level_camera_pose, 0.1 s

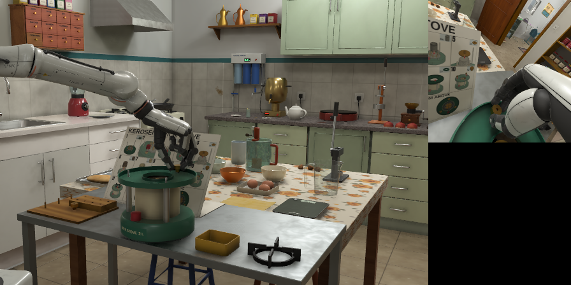R -115 286 1393, 9 99 11, 97 -11 21, 16, tips 21 50 176, 34 89 178, 8 85 178, -14 61 80, -31 59 73. Base. Camera 483, 0 15 99, 100 -1 0
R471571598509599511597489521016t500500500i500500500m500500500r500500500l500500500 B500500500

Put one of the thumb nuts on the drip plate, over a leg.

R475569595511599504597489522018t500498500m500502500r499500500l501500501
